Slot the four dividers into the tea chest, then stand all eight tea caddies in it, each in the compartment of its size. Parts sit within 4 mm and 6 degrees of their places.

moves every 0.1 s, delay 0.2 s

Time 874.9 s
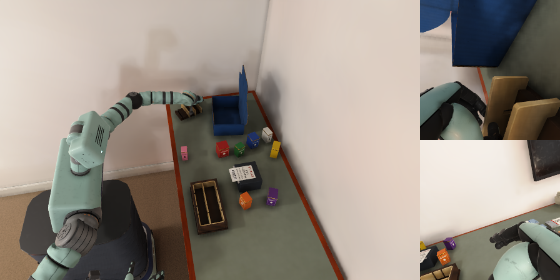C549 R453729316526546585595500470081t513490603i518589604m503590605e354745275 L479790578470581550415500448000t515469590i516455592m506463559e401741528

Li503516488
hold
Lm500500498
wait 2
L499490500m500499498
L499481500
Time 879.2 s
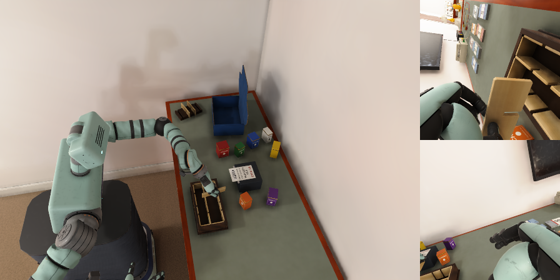C549 R453729315526546585595500470081t513490603i518589604m503590605e354745275 L508766406555581519467500594000t514468590i516455592m506462553e444743483

L498522501500505500500
L500511501
L499503501
hold
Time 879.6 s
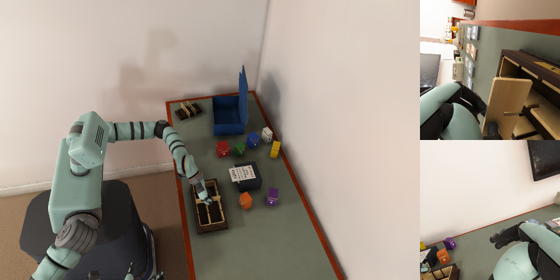C549 R453729316526546585595500470081t513490603i518589604m503590605e354745275 L503775402557581511481500598000t514468590i516455592m506462553e442749484

hold
hold
hold
hold
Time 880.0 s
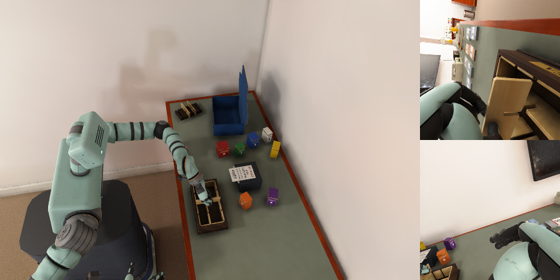C549 R453729316526546585595500470081t513490603i518589604m503590605e354745275 L503776402557581511481500598000t514468590i516455592m506462553e442750484

L499498502
hold
Lt504484490i504516487
hold
hold
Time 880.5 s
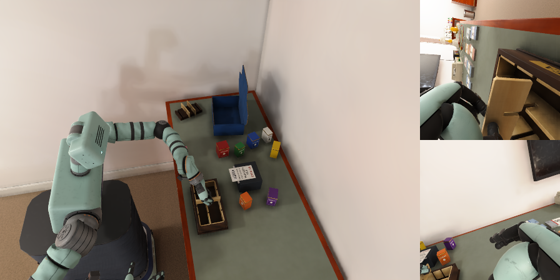C549 R453729316526546585595500470081t513490603i518589604m503590605e354745275 L503776403557581511481500598000t514468590i516455592m506462553e442750484

L498498501498500499500
L498498501496499498500
L499499502495499497500
L499499502494499496500
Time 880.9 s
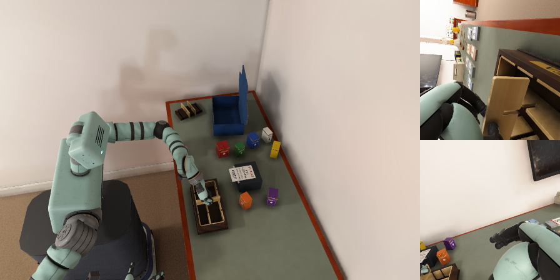C549 R453729316526546585595500470081t513490603i518589604m503590605e354745275 L503776403558581510480502598000t515468590i516455592m506462553e441750485

L498499501493499496500
L498499501494499497500
L498500501496499497500
L499501501
